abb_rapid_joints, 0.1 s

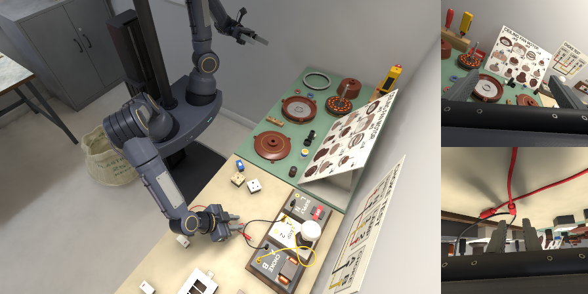R joints 24 45 -7 84 51 49 58, 582 -294 41, 43 62 -66, -82 58 1, 24. L joints 55 -16 -42 139 70 89 60, 237 386 283, 99 -13 -7, -9 -90 43, 110. Torso joints 455. Base. Camera 750 -560 876, -39 47 -79, 80 60 -4
T_ROB_R: MoveAbsJ [23.6,45.3,-7.2,83.7,50.9,49.3,58.4], vmax, fine, tool0;
T_ROB_R: g_MoveTo 24.5;
T_ROB_L: MoveAbsJ [54.5,-16.0,-42.4,138.8,69.6,89.0,59.5], vmax, fine, tool0;
T_ROB_L: g_MoveTo 110.0;
Set_torso [455.2];
Set_base [0.0,0.0,0.0];

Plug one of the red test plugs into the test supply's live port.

T_ROB_R: MoveAbsJ [24.2,47.0,-6.7,83.5,51.7,47.7,56.5], vmax, fine, tool0;
Set_base [0.1,-0.1,0.0];
